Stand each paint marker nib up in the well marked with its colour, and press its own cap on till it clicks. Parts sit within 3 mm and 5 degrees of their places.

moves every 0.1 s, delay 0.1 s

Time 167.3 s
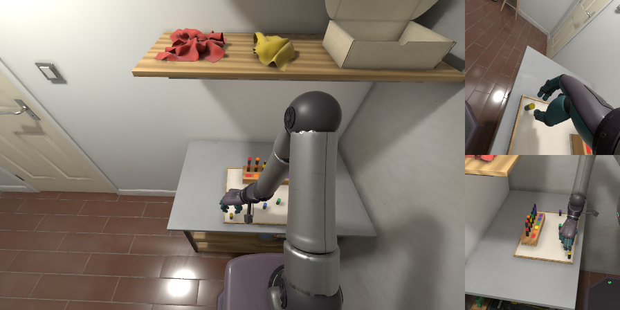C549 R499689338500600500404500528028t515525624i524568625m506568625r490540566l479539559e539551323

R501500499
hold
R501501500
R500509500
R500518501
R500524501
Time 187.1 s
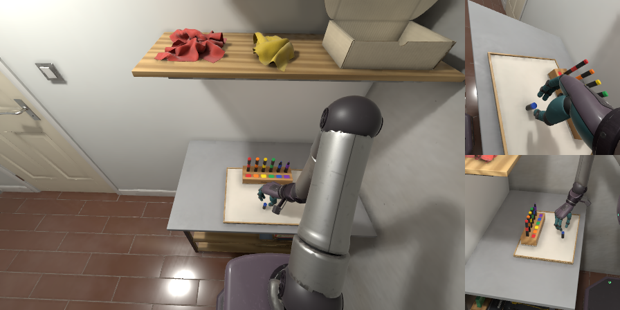C549 R540692351500600500431500572027t515526625i524568625m506568626r490540566l479539560e558553323

R500518499
R501513499t500503500i500496500m500497500
R500507499t501506499i500498500m500497499r500500499l500500499
R500504499t500506500i500496500m500495500r500500499l500501500
Rt500505500i500495500m500495500r500499500
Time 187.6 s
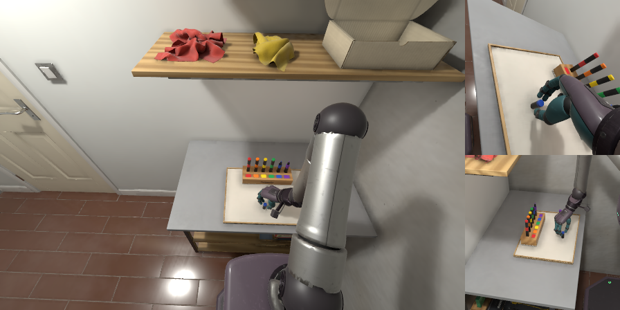C549 R539700351500600500431500572022t515529625i524566625m506566625r490540566l479539560e558561329

Rt500504500r500500501
Rt500505500i500495500m500495500l501500500
Rt500505500i500495500m500495500
Rt500500499i500497500m500497500
Rt500506498i499498499m500498499r500500499
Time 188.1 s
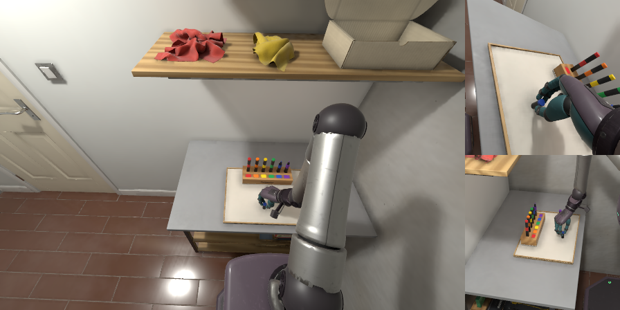C549 R539700351500600500431500573011t515534625i524560626m506560626r490540567l479539560e558561329

Rt501513495i499496498m500496497r500500497l500500497
R501498499t502517495i499495498m499495497
R501490500t502515495i499494498m499494497r500500497
R502479503r500500497l501500498
R507466513i499493498m500493497r500500497l501501498
